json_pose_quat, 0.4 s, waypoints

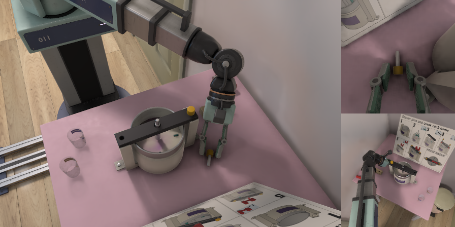R 665 247 845, 53 -37 -76, -58 -81 0, 31. Camera 892 12 1479, -49 24 -84, 41 91 3
{"arm": {"position": [0.665, 0.247, 0.845], "rotation": [0.103, 0.894, -0.287, 0.328], "gripper": 0.031}}

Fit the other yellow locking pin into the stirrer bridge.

{"arm": {"position": [0.665, 0.247, 0.844], "rotation": [0.105, 0.895, -0.286, 0.325], "gripper": 0.000}}
